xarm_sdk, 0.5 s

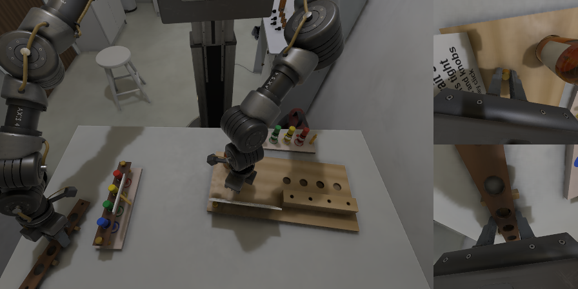R 684 -529 21, 32 -13 -94, 38 92 0, 39. L 573 19 31, 0 0 -100, -83 56 0, 16. Base. Camera 819 -66 666, -54 4 -84, 10 100 -1
right.set_servo_cartesian([683.9, -528.6, 21.4, -180.0, 20.0, 157.5])
right.set_gripper_position(299)
left.set_servo_cartesian([573.5, 19.3, 30.9, -179.9, -0.1, -123.9])
left.set_gripper_position(124)
base.move(0.0, 0.0, 0.0)

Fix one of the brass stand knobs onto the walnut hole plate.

right.set_servo_cartesian([683.0, -526.2, 36.5, -180.0, 20.0, 157.7])
right.set_gripper_position(0)
left.set_servo_cartesian([575.0, 19.6, 46.1, -180.0, -0.1, -118.8])
left.set_gripper_position(0)
